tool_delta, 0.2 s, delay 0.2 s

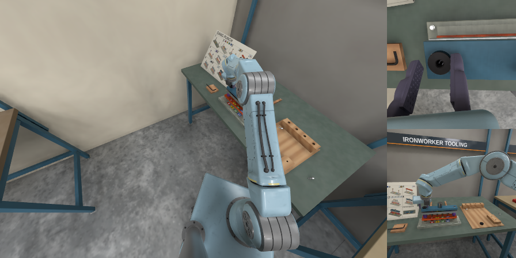R 262 559 699, 33 91 25, 61 0 -79, 36. Camera 700, 0 84 54, 100 0 0

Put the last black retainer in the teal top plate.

R504501491500500500501
